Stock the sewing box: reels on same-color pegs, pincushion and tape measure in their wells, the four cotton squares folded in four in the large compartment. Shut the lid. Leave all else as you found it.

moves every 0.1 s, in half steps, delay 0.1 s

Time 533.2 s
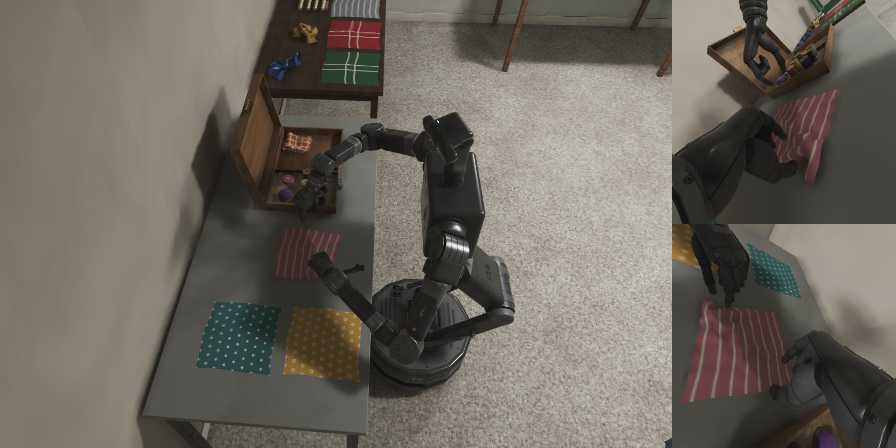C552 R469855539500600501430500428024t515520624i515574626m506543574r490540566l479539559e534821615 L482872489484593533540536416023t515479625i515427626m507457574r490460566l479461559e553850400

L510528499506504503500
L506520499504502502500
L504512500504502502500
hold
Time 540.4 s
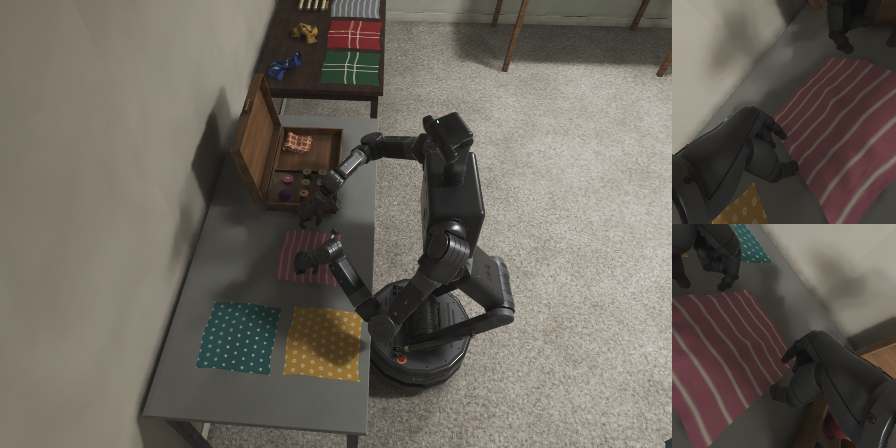C552 R470868536501600500404501473024t515520624i515574626m506543574r490540566l479539559e535831610 L468872486501600500595499468023t515480625i515427626m507457574r490460566l479461559e536854422

R504518498500522500500 L496514496500492500500
R504520496500522500500 L496520496500492500500
R504526496500518500500 L500524498
R504532498500514500500 L502524500
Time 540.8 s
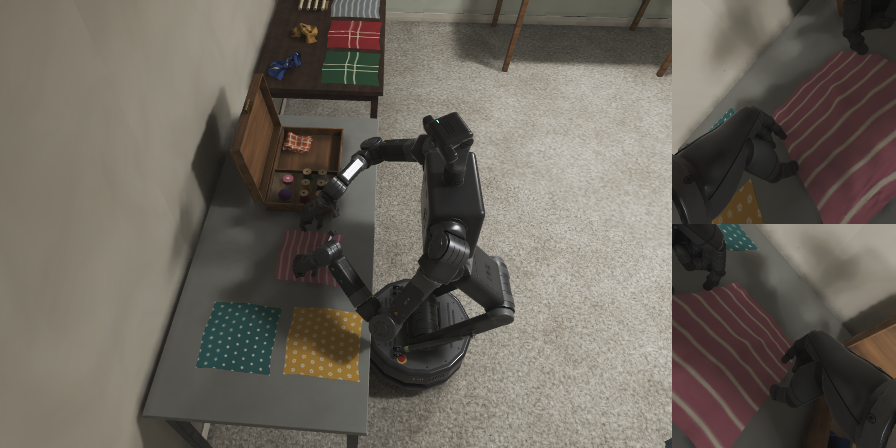C552 R471873536501600499401501487024t515520624i515574626m506543574r490540566l479539559e536835607 L467876485501600500596499472023t515480625i515427626m507457574r490460566l479461559e537855422

R504534500500510500500 L502522500
R502534500 L502518500
R502524500e502504500 L502512502
R502514500 L502506500
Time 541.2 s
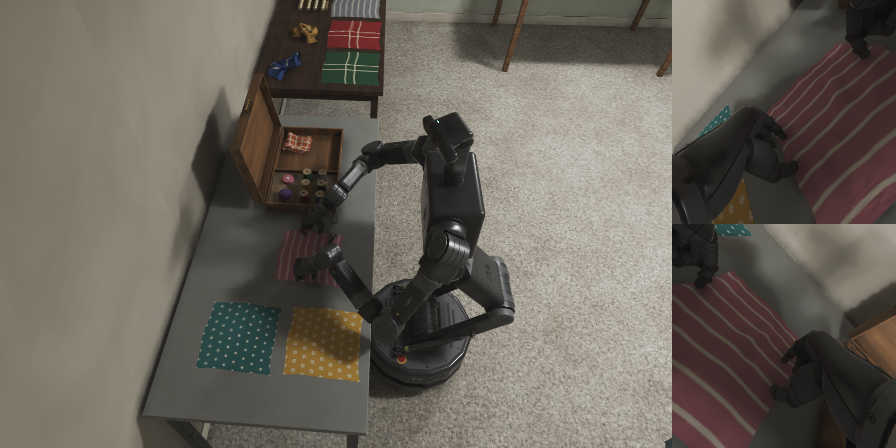C552 R471879535501600499401501490024t515520624i515574626m506543574r490540566l479539559e537838606 L467880485501600500596499472023t515480625i515427626m507457574r490460566l479461559e539856422

hold
R502500500 L500498500
hold
hold
hold
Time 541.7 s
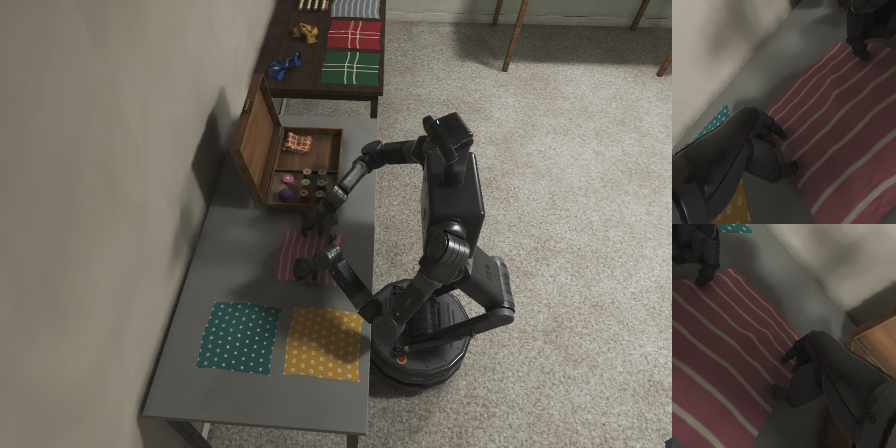C552 R471880536501600499401501490024t515520624i515574626m506543574r490540566l479539559e537838606 L467880485501600500596499472023t515480625i515427626m507457574r490460566l479461559e539856422

R502500500 L502498500
R502502500 L502502500
R502504500 L502504500
R502506500 L502504500
R502506500 L502504500
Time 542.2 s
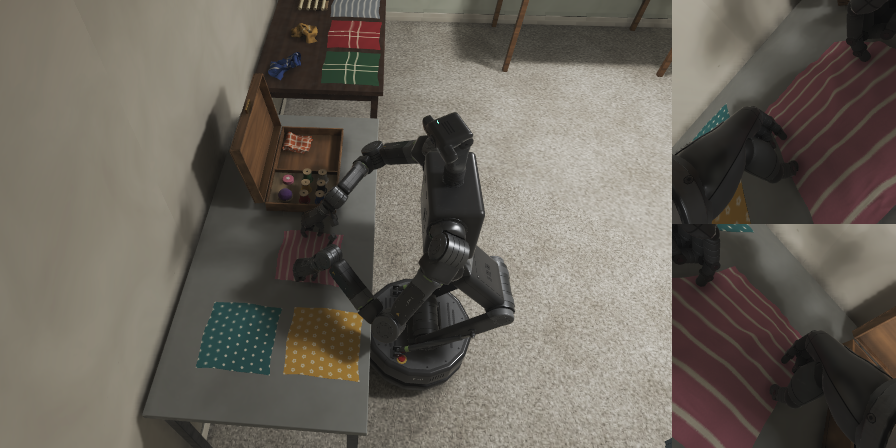C552 R471881536501600499401501490024t515520624i515574626m506543574r490540566l479539559e537838606 L467881485501600500596499472023t515480625i515427626m507457574r490460566l479461559e539857422

R502506500 L502504500
R502508502i500499500 L504506500
hold
L502506500t500500499i500500499
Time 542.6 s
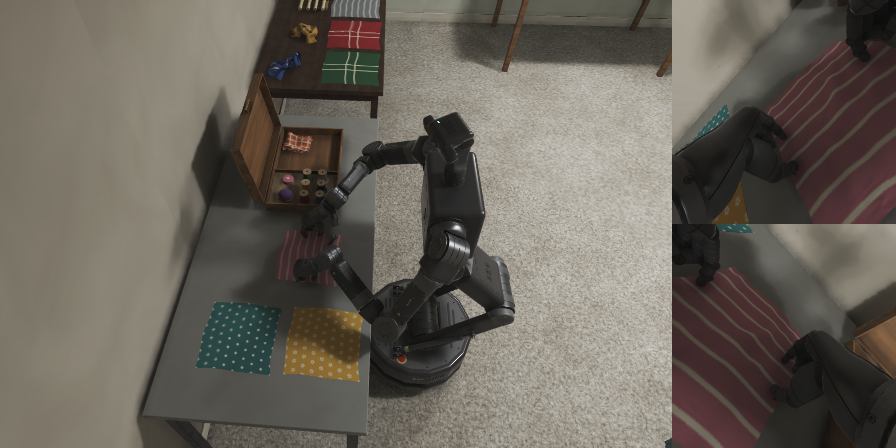C552 R471882536500600499401500490023t515520624i515574625m506543574r490540566l479539559e537838606 L467881485500600500596500472023t515480625i515426626m507457574r490460566l479461559e540857422

Lt500500499
hold
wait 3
Rt500505500i500495500 Li500501501
R502506502 Li501501501
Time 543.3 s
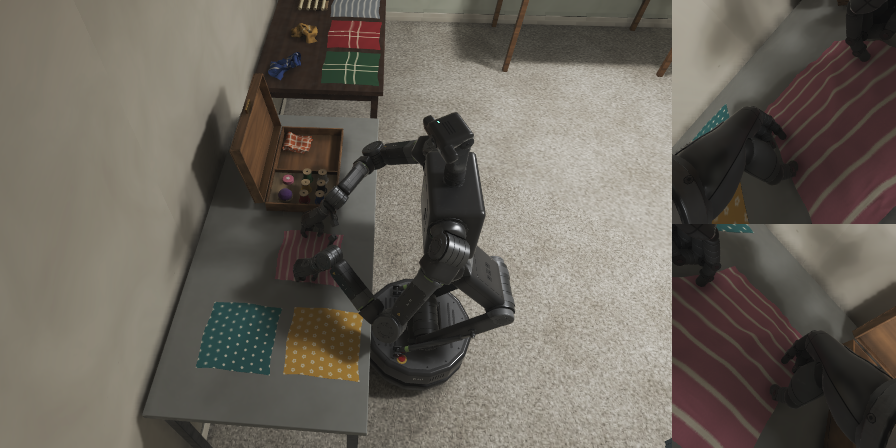C552 R471882536500600499401500490023t515521624i515573626m506543574r490540566l479539559e537838606 L467882486501600500596500472024t515480624i515426625m507457574r490460566l479461559e540857422

Ri500494500 Lt500499501
Rt500504500i500493500 Li501501500
R504506502t500504500
R504506502502500498500t500504500i501492499
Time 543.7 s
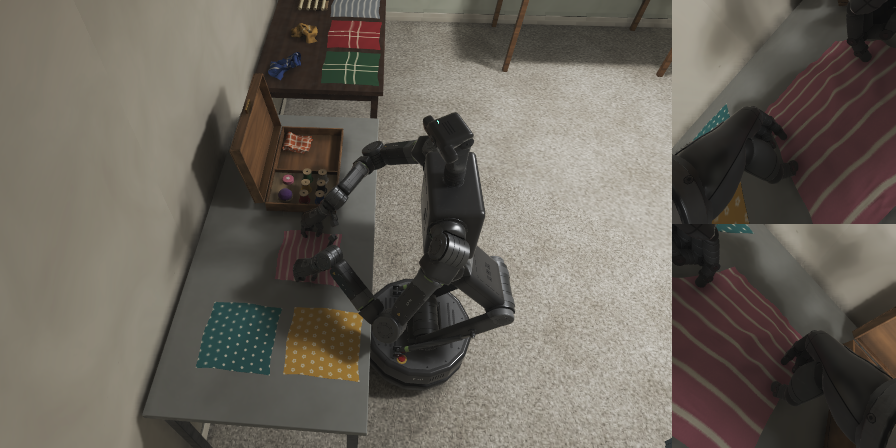C552 R470881535500600499401500490016t515526624i515571626m506543574r490540566l479539559e537838606 L467881485501600500596500472023t515480625i516427625m507457574r490460566l479461559e540857422

Rt500504500i501491499 L502504500
Rt500504500 Lt500500499
Rt499504500i500493500
Rt499504500i500494500 Li499500500
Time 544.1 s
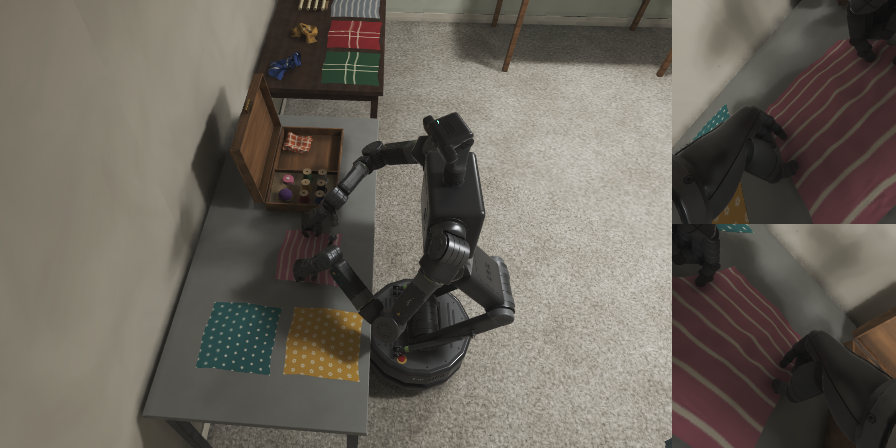C552 R470881536500600499401500490009t515530624i515565626m506543574r490540566l479539559e537838606 L466882485501600500596499472022t515479624i516427625m507457574r490460566l479461559e540857422

R504504502t500504500i501493500
Rt500504500i501491499
R504506502t500504500i501490499
Rt500505500i501491499
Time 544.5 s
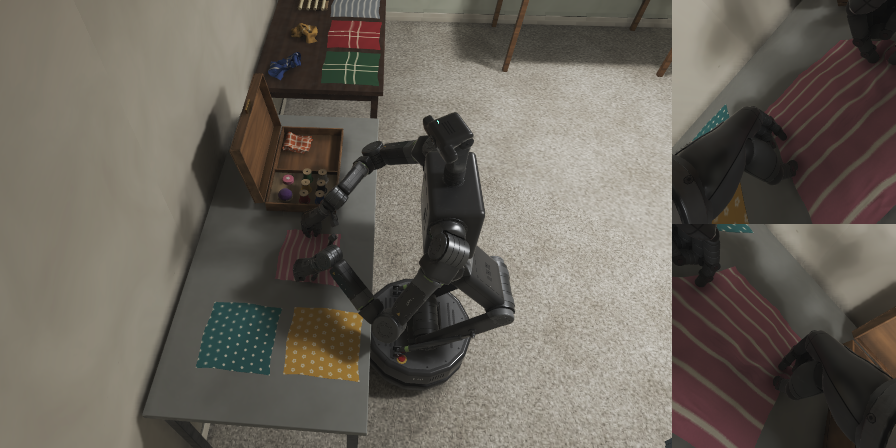C552 R470881536500600499401500490001t515535624i516558626m506543574r490540566l479539559e537838606 L466882486501600500596500472022t515479624i515427625m507457574r490460566l479461559e540857422

Rt500505500i501492499
Rt500505500i501491498
Rt500506500i502491498 Li500499501
Rt500504499i501494498
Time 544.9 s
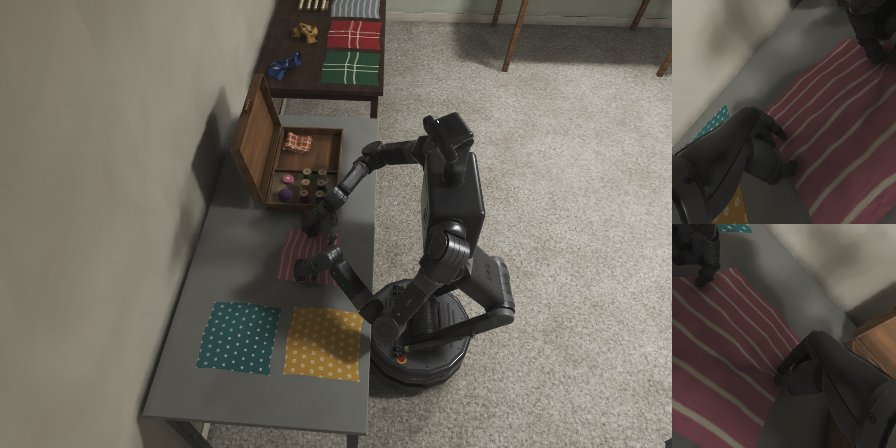C552 R471881536500600499401500490000t515538625i516555627m506543574r490540566l479539559e537838606 L467882486500600500596500472022t515479624i515427625m507457574r490460566l479461559e540857422

Rt501514495i503484494m500500499r500500498l500501499
Rt503524489i505473488m500500497r500500497l500500498
Rt503531485i506467483l501500497
Rm500500497r500500497l501500497 Li500499500
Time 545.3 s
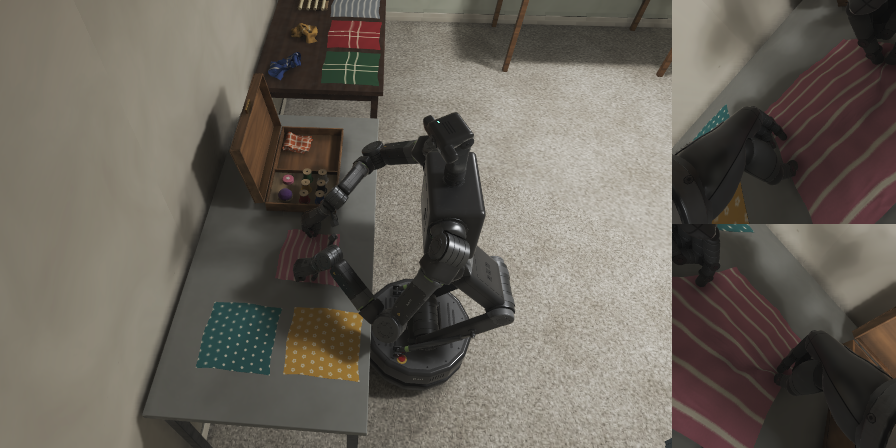C552 R471881536500600500401500490000t516539625i516553626m506543571r491540564l479539557e537838606 L467881486500600500596500472022t515479624i515427626m507457574r490460566l479461559e540857422

Rm500500497r500500497
R502506500m500500497l500500498
R502504500m500500497r499500497l500500498
Rm500500497l500500498
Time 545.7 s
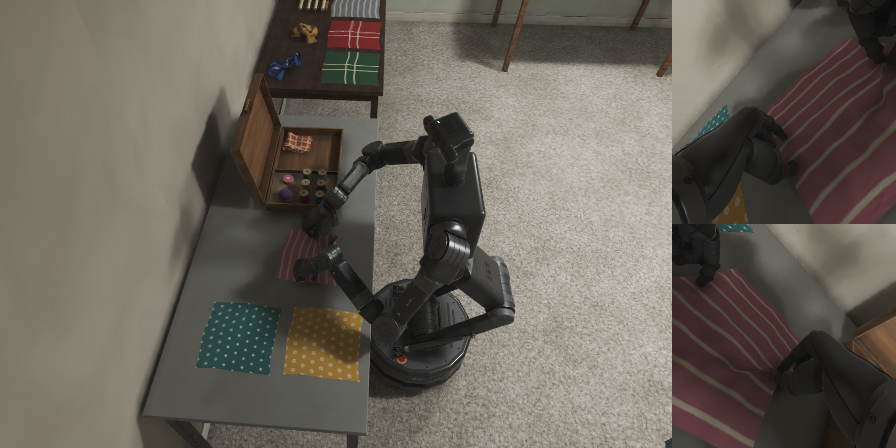C552 R471881536501600500401500490000t516539625i516553626m506543568r490540561l479539554e537838606 L467881486500600500596500472022t515479624i515427626m507457574r490460566l479461559e540857422

Rm500500497r500501497l500501498 Li500499499
Rm500500497l500501498
Rm500501498r500501498
Rm500501498r500501498l500501499 Li500499500
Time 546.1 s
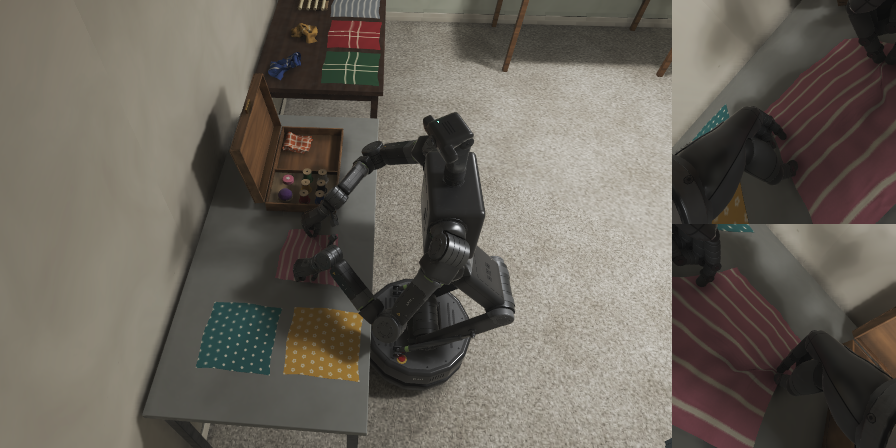C552 R471881536501600500401501490000t516539625i516553626m506544564r490541557l479541552e537838606 L467882486501600500596499472023t515479624i515427625m507457574r490460566l479461559e540857422

Lt500500501
Rm500501499r499501499l500501499 L502504500i500499501
Rr499502499
hold
Lt500501500
R502506502
hold
L502504498t500501500
hold
hold
Lt500501500
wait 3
Lt501501500
hold
hold
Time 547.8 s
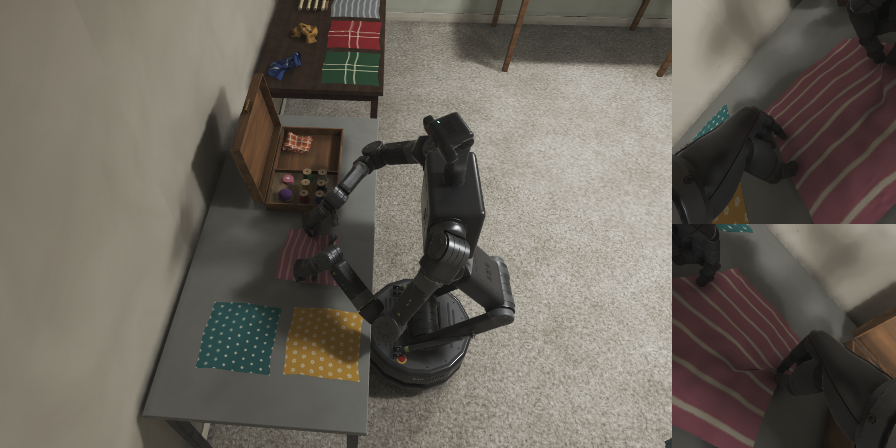C552 R471881536500600500401500490000t516539625i516553626m506545563r490543556l478542551e537838606 L467881486500600500596500472023t515480624i515427626m507457574r490460566l479461559e540857422

L502506500
hold
L502504500t500499499i500500501
hold
Lt500499500
Li500500499
hold
hold
R502504500
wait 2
Lt499500500
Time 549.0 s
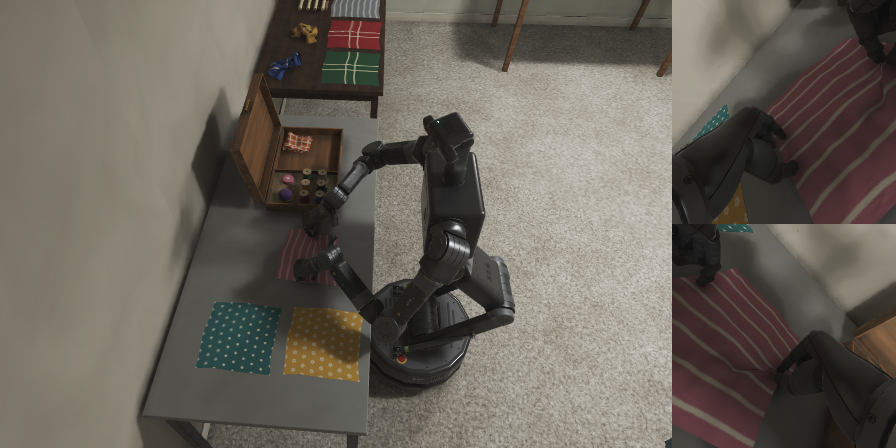C552 R471881536500600500401500490000t516539625i516553626m506545563r490543556l478542551e537838606 L467881486500600500596500472023t515480624i515427626m507457574r490460566l479461559e540857422

R502506500
hold
hold
Li500500501
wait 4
R502502502 L502502498
R502498502 L502498498
R500492502 L502492498
R500484502 L502484496i500500499
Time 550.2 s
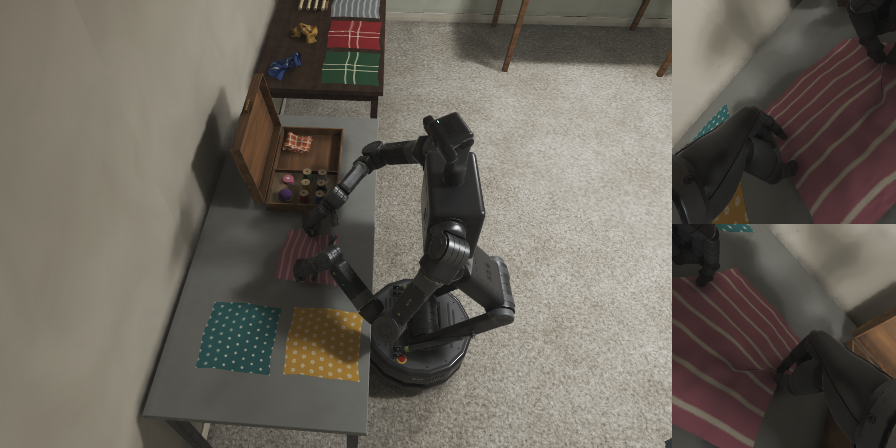C552 R471881536501600500401501490000t516539625i516553626m506545563r490543556l478542551e537838606 L467881485501600500596499472023t515480624i515426626m507457574r490460566l479461559e540857422

R502478504 L502478496
R502478504 L502478498
R502484502 L502484500
R502488500 L502490500
